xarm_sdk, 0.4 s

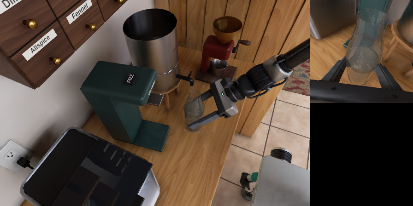R 601 -69 96, 66 43 -61, 54 -84 0, 75. Camera 467 317 759, 35 -47 -81, -88 -46 -12
arm.set_servo_cartesian([601.1, -69.2, 96.1, -179.6, -52.1, 32.4])
arm.set_gripper_position(500)

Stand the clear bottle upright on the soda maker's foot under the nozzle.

arm.set_servo_cartesian([638.3, -40.7, 97.9, -180.4, -52.1, 31.5])
arm.set_gripper_position(432)
